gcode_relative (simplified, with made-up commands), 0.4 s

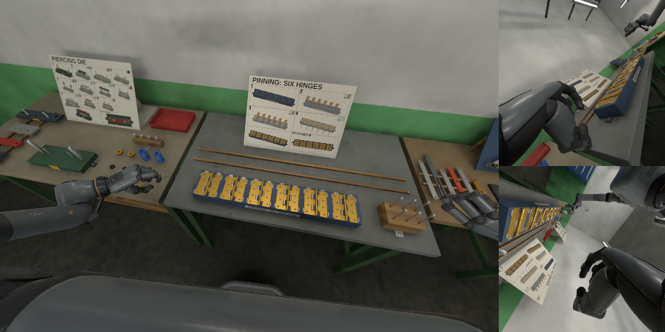R 395 -470 263, 97 22 -6, -20 95 22, 7, tips 17 29 108, 25 63 109, 6 44 75, -13 40 67. L 438 370 95, 37 -52 -77, -45 63 -64, 15, tips 17 -24 108, 26 -68 109, 6 -44 75, -13 -40 67. Base. Head 6 54. Camera 123 8 677, 59 6 -81, 10 -99 0

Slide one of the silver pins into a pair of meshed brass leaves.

T1 G91 G1 X-1.9 Y-31.3 Z-71.6 A0.0 B0.0 C0.0 S7.2
T2 G91 G1 X0.0 Y0.0 Z0.0 A0.0 B0.0 C0.0 S15.7
